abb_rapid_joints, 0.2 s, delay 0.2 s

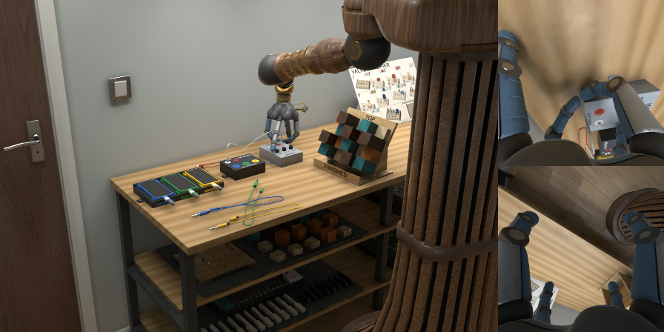R joints 100 83 -89 134 86 -96 -57, 411 -497 283, 0 0 -100, 0 100 0, 195, tips 0 -110 179, 109 0 179, 0 109 179, -109 0 179. L joints 19 72 -97 53 79 -81 87, 808 158 30, -11 9 -99, -64 -77 0, 3, tips 0 11 163, 136 0 166, 1 -12 162, -136 0 166. Torso joints 406. Base. Camera -1331 1165 938, 85 -34 -39, -38 -93 -1
T_ROB_R: MoveAbsJ [100.5,82.7,-88.6,134.0,85.5,-96.1,-56.7], vmax, fine, tool0;
T_ROB_R: g_MoveTo 195.4;
T_ROB_R: Set_thumb [0.0,-109.6,178.9];
T_ROB_R: Set_index [109.5,0.0,179.0];
T_ROB_R: Set_middle [0.0,109.4,179.0];
T_ROB_R: Set_ring [-109.4,0.0,179.0];
T_ROB_L: MoveAbsJ [18.8,71.6,-97.0,52.7,78.7,-81.3,87.0], vmax, fine, tool0;
T_ROB_L: g_MoveTo 3.3;
T_ROB_L: Set_thumb [0.0,11.3,163.3];
T_ROB_L: Set_index [135.7,-0.3,165.9];
T_ROB_L: Set_middle [1.2,-11.7,162.2];
T_ROB_L: Set_ring [-136.0,0.1,165.7];
Set_torso [405.8];
Set_base [0.0,0.0,0.0];

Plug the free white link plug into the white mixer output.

T_ROB_R: Set_index [109.4,0.0,179.0];
T_ROB_L: MoveAbsJ [19.1,71.5,-97.1,53.0,78.6,-81.3,87.1], vmax, fine, tool0;
T_ROB_L: g_MoveTo 0.0;
T_ROB_L: Set_thumb [1.0,-5.6,149.4];
T_ROB_L: Set_index [121.7,-0.3,174.6];
T_ROB_L: Set_middle [-1.7,10.3,144.2];
T_ROB_L: Set_ring [-123.7,0.1,173.3];
Set_base [0.0,0.1,0.0];
